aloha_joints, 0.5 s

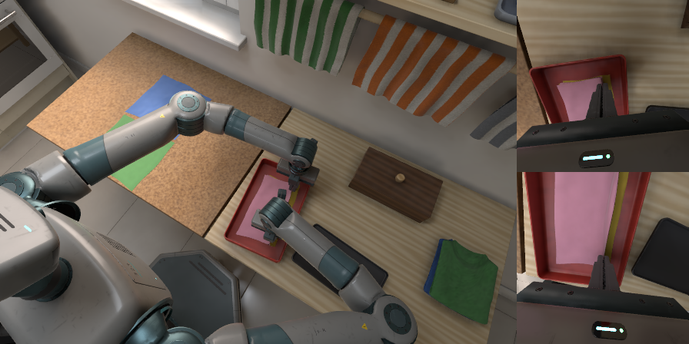R joints 71 45 -90 131 -109 89 -109, 436 -188 801, 0 0 -100, 26 -97 0, 2. L joints 83 -5 -99 66 86 -79 87, 628 -136 801, 0 1 -100, 26 -97 0, 2. Torso joints 670. Base. Camera 235 -297 1779, 33 28 -90, 63 -78 -1
[1.447, -0.089, -1.733, 1.155, 1.507, -1.384, 1.523, 0.02, 1.240, 0.788, -1.568, 2.289, -1.906, 1.548, -1.900, 0.02, 0.670, 0.000, 0.000, 0.000]

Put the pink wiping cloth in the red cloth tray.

[1.426, -0.116, -1.738, 1.108, 1.495, -1.371, 1.507, 0.00, 1.222, 0.807, -1.578, 2.273, -1.932, 1.528, -1.930, 0.02, 0.670, 0.000, 0.000, 0.000]
